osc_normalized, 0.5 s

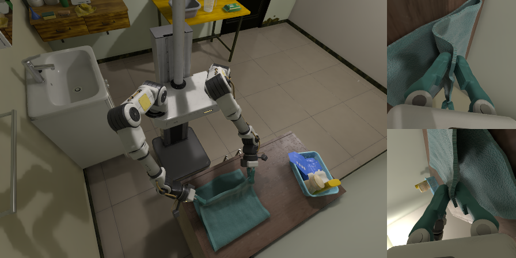R 560 -151 875, 57 66 -48, -32 -36 -88, 2. L 564 112 875, 76 -30 -58, 54 -21 82, 2. Camera 696 -326 1741, -48 30 -83, 43 90 7

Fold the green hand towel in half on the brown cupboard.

[-0.297, 0.000, -0.197, -0.140, 0.123, 0.020, 1.00, -0.292, -0.003, -0.197, 0.031, 0.091, -0.004, 1.00]
